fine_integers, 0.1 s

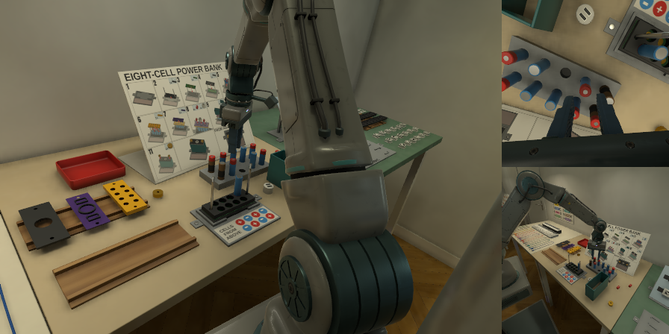R 575 -207 910, 0 -1 -100, -61 79 0, 28. Camera -66 250 1282, 68 -55 -48, -58 -81 12
57464,-20653,90975,10166,-29648,97,2802

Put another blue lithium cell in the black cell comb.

57475,-20652,90560,10211,-29638,106,2802
